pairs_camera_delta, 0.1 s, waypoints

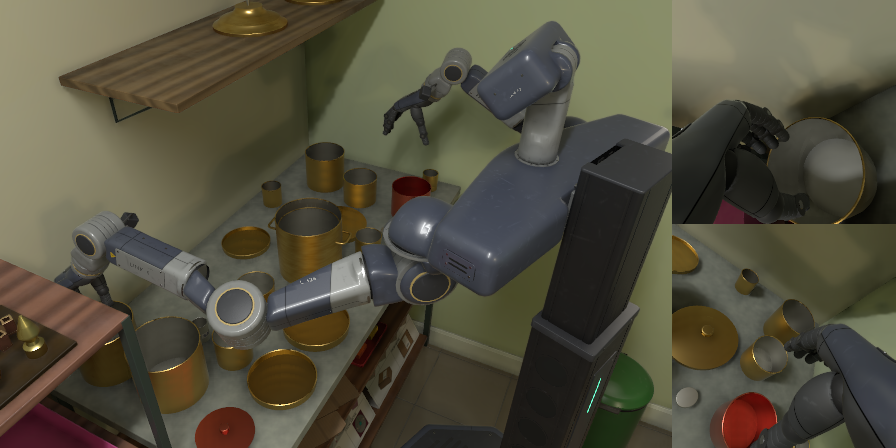R 186 -236 1499, 1 81 58, -83 -32 46, 96, tips 15 -12 123, 21 106 124, 4 106 125, -13 107 122, -28 104 102. L -494 167 1142, 9 82 56, 93 13 -33, 59, tips 15 -10 125, 21 -84 125, 4 -84 125, -13 -85 121, -27 -87 109. Base. Camera 970, -1 -81 -58

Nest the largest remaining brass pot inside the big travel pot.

R: position x=+0 y=+0 z=+0 rotation rx=+0.3 ry=-0.1 rz=+0.1 thumb thumb_x=+0 thumb_y=+0 thumb_z=+0 | L: position x=+5 y=+1 z=-1 rotation rx=+0.0 ry=-0.6 rz=-0.5 grip=+1 thumb thumb_x=+0 thumb_y=+1 thumb_z=+0 index index_x=+0 index_y=+0 index_z=+0 middle middle_x=+0 middle_y=+0 middle_z=+0 ring ring_x=+1 ring_y=-1 ring_z=+0 little little_x=+0 little_y=+1 little_z=+0 | base forward=+0 left=+0 turn_left=+0.0
